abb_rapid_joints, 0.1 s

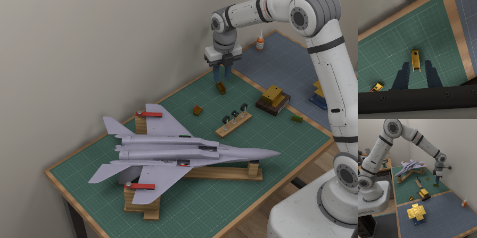R joints 0 34 95 0 52 14, 625 -5 56, -1 0 -100, -24 -97 1, 28. Torso joints 396. Camera -315 817 1131, 57 -40 -72, -57 -82 0
MoveAbsJ [0.4,33.7,94.6,-0.2,52.2,13.6], vmax, fine, tool0;
g_MoveTo 28.0;
Set_torso [396.5];

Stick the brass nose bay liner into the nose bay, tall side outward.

MoveAbsJ [0.3,33.5,95.1,-0.2,51.9,13.8], vmax, fine, tool0;
